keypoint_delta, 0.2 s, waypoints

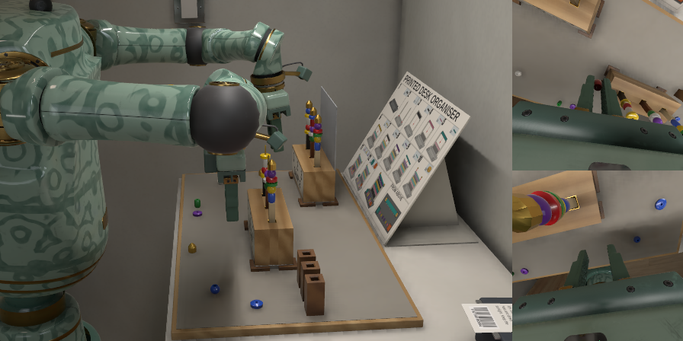R -48 482 1131, 1 100 1, 8 0 -100, 31. L 38 434 1365, 12 99 4, 26 1 -97, 13. Camera 1412, 0 34 94, 100 1 0

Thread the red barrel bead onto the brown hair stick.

R487532460500501499500501499 L494469454496500511503501487
